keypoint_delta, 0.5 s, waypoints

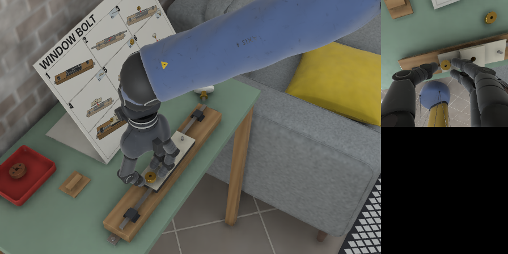R -91 915 621, 0 100 0, 75 0 66, 28, tips 0 -26 177, 15 24 178, -15 24 178. Base. Camera 992, 0 77 64, 100 0 0

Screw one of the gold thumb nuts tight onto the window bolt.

R502510498539501498460501505t500507500i500494500m500493500 B500500500
